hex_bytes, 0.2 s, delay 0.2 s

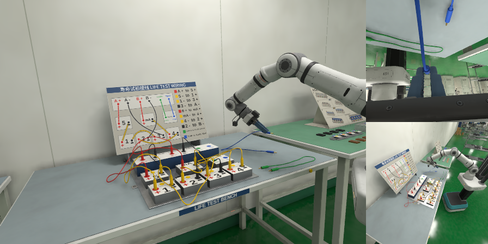R 414 281 1094, 65 65 -40, 52 1 85, 10. Base. Camera 421, -1 19 98, 100 7 0

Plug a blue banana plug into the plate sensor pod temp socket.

8696C46DD77EA6472FFFF800800800
